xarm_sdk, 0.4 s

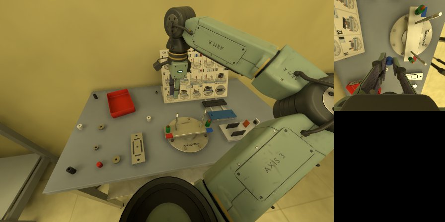R 644 -21 1028, 1 0 -100, -98 -20 -1, 16. Base. Head 2 45. Camera 237 3 1329, 70 2 -71, 3 -100 0
arm.set_servo_cartesian([644.4, -21.5, 1028.4, -179.6, 0.1, -78.5])
arm.set_gripper_position(113)
base.move(0.0, 0.0, 0.0)
head.move(1.8, 45.4)

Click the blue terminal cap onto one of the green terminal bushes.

arm.set_servo_cartesian([597.0, -105.9, 1052.2, -180.2, 0.1, -78.5])
arm.set_gripper_position(83)
base.move(-0.1, 0.0, 0.0)
